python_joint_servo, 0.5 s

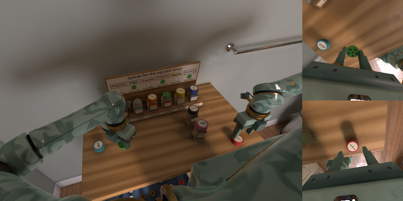R joints 100 58 -127 135 -134 77 -121, 305 -242 66, -1 0 -100, 0 -100 0, 59. L joints 69 55 -80 119 104 -105 50, 391 236 87, 1 0 -100, -73 -69 0, 36. Torso joints 376. Base. Camera 60 209 609, 70 -19 -69, -28 -96 -2
right.servo_j([1.742, 1.004, -2.209, 2.350, -2.339, 1.352, -2.107])
right.gripper.move(0.059)
left.servo_j([1.204, 0.962, -1.401, 2.079, 1.813, -1.826, 0.864])
left.gripper.move(0.036)
torso.move(0.376)
base.move(0.000, 0.000, 0.000)

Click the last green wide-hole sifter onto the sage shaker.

right.servo_j([1.708, 0.995, -2.211, 2.332, -2.366, 1.336, -2.094])
left.servo_j([1.410, 0.730, -1.425, 1.779, 2.006, -1.930, 1.209])
left.gripper.move(0.025)
torso.move(0.374)
